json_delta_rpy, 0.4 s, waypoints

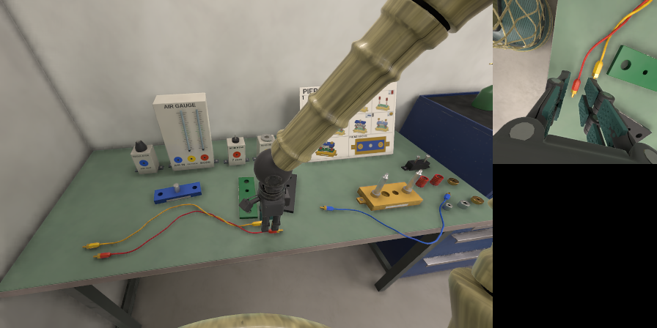R 488 -130 88, 7 -5 -100, 100 -4 7, 26. Base. Camera 133 -13 622, 76 -10 -64, -14 -99 0

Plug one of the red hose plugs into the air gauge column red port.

{"arm": {"position": {"x": 15.7, "y": -1.3, "z": -70.7}, "rotation": {"roll": -1.2, "pitch": 4.5, "yaw": -0.1}}}
